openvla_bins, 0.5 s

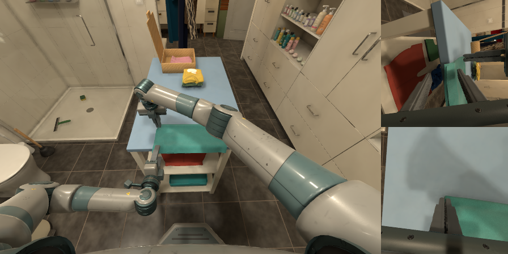R -177 -12 811, 2 53 85, 100 -3 0, 3. L -162 132 736, -3 -50 87, -1 -87 -50, 62. Base. Head 0 50. Camera 638, 0 -64 -77

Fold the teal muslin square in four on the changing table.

128 128 128 128 128 128 7 129 128 127 130 128 128 124 128 128 128 128 128
